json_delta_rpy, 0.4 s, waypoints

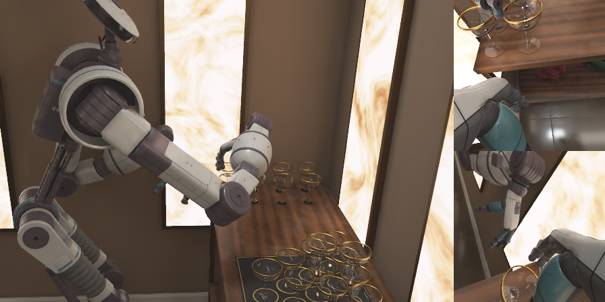R 598 139 865, 0 1 -100, -45 89 0, 103, tips 22 -4 153, 30 120 155, 6 119 155. L 365 209 747, -42 -26 -87, -89 -8 46, 119, tips 21 14 152, 30 -130 154, 6 -130 154. Base. Camera -86 -1654 1732, 32 87 -38, 94 -33 4

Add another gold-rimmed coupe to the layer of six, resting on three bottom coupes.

{"right": {"position": {"x": -0.8, "y": 2.6, "z": -38.8}, "rotation": {"roll": 0.1, "pitch": -0.1, "yaw": 0.0}, "thumb": {"thumb_x": 0.1, "thumb_y": 0.1, "thumb_z": 0.0}, "index": {"index_x": -0.1, "index_y": 0.1, "index_z": 0.0}, "middle": {"middle_x": 0.0, "middle_y": 0.2, "middle_z": 0.0}}, "left": {"position": {"x": -0.2, "y": -0.2, "z": -0.1}, "index": {"index_x": 0.0, "index_y": 0.1, "index_z": 0.0}, "middle": {"middle_x": 0.0, "middle_y": 0.1, "middle_z": 0.0}}}
